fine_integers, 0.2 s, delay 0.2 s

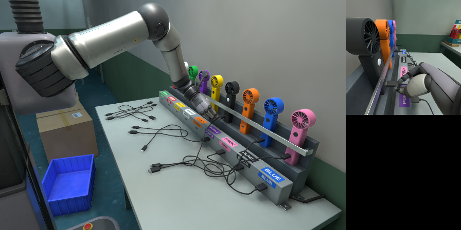R 581 -185 922, 66 -27 -70, -43 -90 -5, 0, tips 11 30 104, 13 48 106, 5 37 56, -8 35 49. Base. Camera 80 -724 1269, 45 78 -43, 87 -49 1
58138,-18477,92224,27126,-6407,11516,26,1149,2961,10445,1324,4795,10611,505,3700,5563,-849,3495,4925,0,0,0

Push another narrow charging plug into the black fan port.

58075,-18458,92248,27101,-6393,11566,0,1350,3827,10145,1529,3671,10188,506,3798,5317,-850,3594,4781,3,3,1
